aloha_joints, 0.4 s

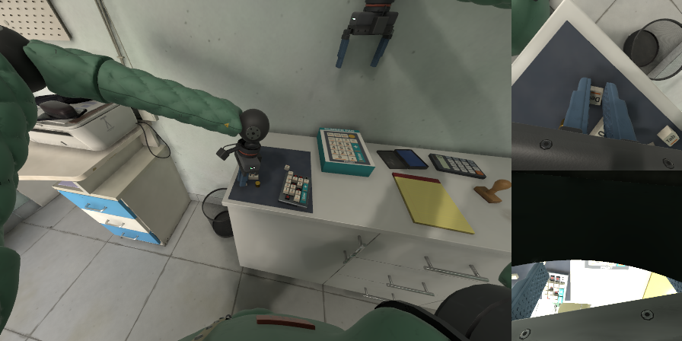R joints 131 57 -114 98 -68 98 -142, 741 -406 326, 0 0 -100, 0 -100 0, 110. L joints 107 24 -110 124 -80 82 19, 543 -6 25, -5 21 -98, 97 22 0, 15. Torso joints 464. Camera 143 -12 466, 71 -8 -70, -11 -99 0
[1.872, 0.414, -1.915, 2.164, -1.394, 1.439, 0.324, 0.13, 2.290, 1.000, -1.988, 1.714, -1.181, 1.715, -2.478, 1.00, 0.464]

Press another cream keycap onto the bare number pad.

[1.910, 0.396, -1.875, 2.144, -1.316, 1.463, 0.378, 0.09, 2.291, 1.000, -1.988, 1.713, -1.180, 1.716, -2.479, 1.00, 0.463]
